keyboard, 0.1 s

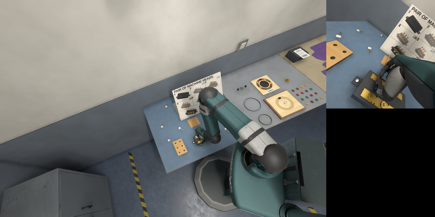R 124 1166 381, -13 99 -8, -36 3 93, 2, tips 18 34 106, 19 57 108, 7 44 65. Base. Camera 1205, -12 87 49, 99 13 0

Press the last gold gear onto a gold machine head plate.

> f2 x2
